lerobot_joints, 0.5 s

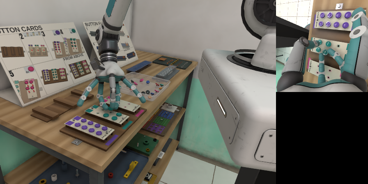R joints 39 50 102 18 61 15, 411 -191 60, -22 53 -82, 31 -75 -58, 34, tips 0 -24 146, 103 -33 137, 16 21 146, -16 19 146, -104 -34 137. Torso joints 780. Base. Camera 264 410 393, 9 -91 -41, -99 -13 8
{"j1.pos": 38.7, "j2.pos": 49.8, "j3.pos": 102.2, "j4.pos": 18.5, "j5.pos": 61.0, "j6.pos": 14.9, "grip.pos": 22, "thumb_x.pos": 0.0, "thumb_y.pos": -23.7, "thumb_z.pos": 145.7, "index_x.pos": 103.0, "index_y.pos": -33.2, "index_z.pos": 136.9, "middle_x.pos": 16.3, "middle_y.pos": 20.9, "middle_z.pos": 146.4, "ring_x.pos": -15.7, "ring_y.pos": 19.4, "ring_z.pos": 145.9, "little_x.pos": -103.6, "little_y.pos": -33.7, "little_z.pos": 136.5, "t1.pos": 780.0, "forward.pos": 0.0, "left.pos": 0.0, "turn_left.pos": 0.0}

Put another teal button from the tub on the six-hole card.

{"j1.pos": 38.7, "j2.pos": 51.0, "j3.pos": 101.7, "j4.pos": 18.6, "j5.pos": 60.4, "j6.pos": 14.6, "grip.pos": 21, "thumb_x.pos": 0.0, "thumb_y.pos": -23.6, "thumb_z.pos": 145.7, "index_x.pos": 102.8, "index_y.pos": -33.6, "index_z.pos": 136.6, "middle_x.pos": 14.6, "middle_y.pos": 20.4, "middle_z.pos": 146.0, "ring_x.pos": -13.9, "ring_y.pos": 18.9, "ring_z.pos": 145.4, "little_x.pos": -103.4, "little_y.pos": -33.6, "little_z.pos": 136.6, "t1.pos": 780.0, "forward.pos": 0.0, "left.pos": 0.0, "turn_left.pos": 0.0}
